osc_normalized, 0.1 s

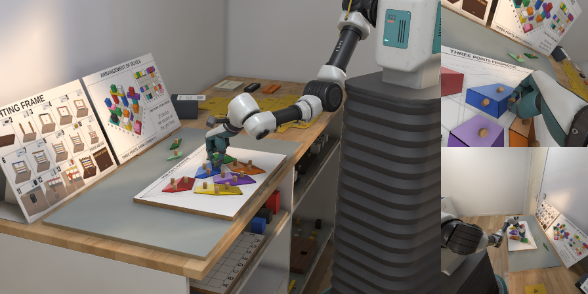R 542 -273 907, 1 -2 -100, -2 -100 2, 4, tips 15 34 124, 16 60 125, 6 45 62, -10 43 56, -22 42 50. Base. Camera 1580 1029 1567, -59 -73 -34, -78 63 0

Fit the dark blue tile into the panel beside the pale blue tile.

[0.001, -0.009, 0.056, 0.002, 0.003, 0.014, 0.68, 0.000, -0.037, 0.001, 0.001, 0.037, 0.000, 0.000, -0.006, 0.035, 0.001, -0.001, 0.019, 0.004, -0.006, 0.022, 0.000, 0.000, 0.000]
